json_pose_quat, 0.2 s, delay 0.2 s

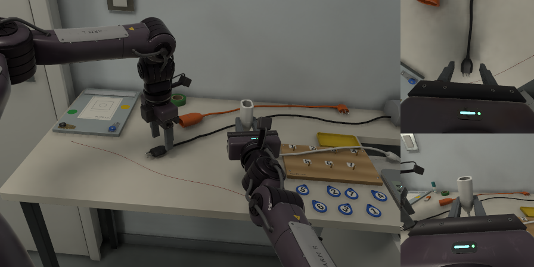R 676 284 132, 62 79 -1, 78 -62 6, 27. L 542 454 46, 7 0 -100, -8 -100 -1, 60. Camera 132 -149 549, 56 62 -55, 76 -65 4
{"right": {"position": [0.676, 0.284, 0.132], "rotation": [0.289, -0.629, -0.328, -0.642], "gripper": 0.027}, "left": {"position": [0.542, 0.454, 0.046], "rotation": [0.003, -0.999, 0.039, -0.033], "gripper": 0.060}}

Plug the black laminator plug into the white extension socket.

{"right": {"position": [0.677, 0.284, 0.131], "rotation": [0.290, -0.630, -0.327, -0.642], "gripper": 0.000}, "left": {"position": [0.541, 0.454, 0.013], "rotation": [0.001, -0.999, 0.039, 0.003]}}
